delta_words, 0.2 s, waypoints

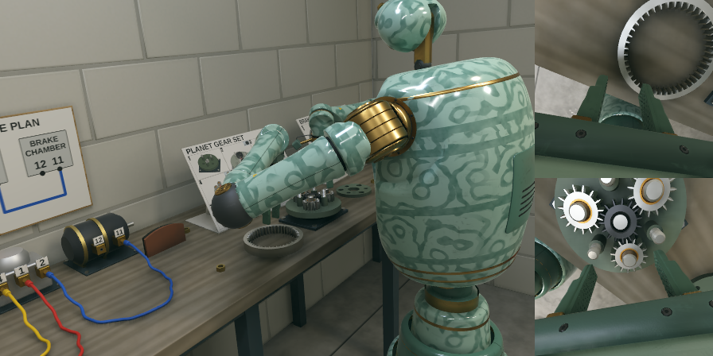R 151 437 1405, 0 100 0, -30 0 95, 72. L -27 438 1128, -9 100 3, 49 2 87, 40. Base. Camera 557, -2 28 96, 100 9 0

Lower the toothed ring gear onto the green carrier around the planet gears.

R left 22 down 2 near 39 cw 8 L left 40 down 13 away 6 tipnear 1 cw 8 tipright 2 B500500500
